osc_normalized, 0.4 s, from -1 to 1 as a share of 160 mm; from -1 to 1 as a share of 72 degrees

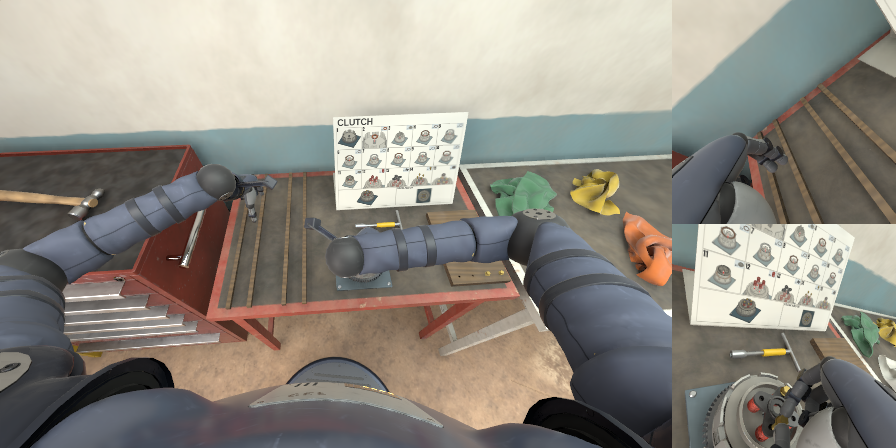R 437 -34 907, 10 5 -99, 81 -59 5, 0, tips 18 34 106, 19 56 108, 7 43 68, -10 42 60, -21 40 54. L 560 277 928, 0 0 -100, -99 -15 0, 84, tips 15 3 125, 24 -97 126, 6 -97 125, -10 -40 66, -22 -39 60. Base. Camera 122 6 1475, 58 5 -82, 8 -100 0

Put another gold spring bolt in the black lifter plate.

[0.009, 0.001, -0.024, 0.004, -0.003, 0.000, 1.00, 0.000, 0.000, 0.000, 0.000, 0.000, 0.000, 0.000, 0.000, 0.000, 0.000, 0.000, 0.000, 0.000, 0.000, 0.000, 0.000, 0.000, 0.000, 0.000, 0.000, 0.000, -0.75, 0.000, 0.000, 0.000, 0.000, 0.000, 0.000, 0.000, 0.000, 0.000, 0.000, 0.000, 0.000, 0.000, 0.000, 0.000, 0.000, 0.000, 0.000]
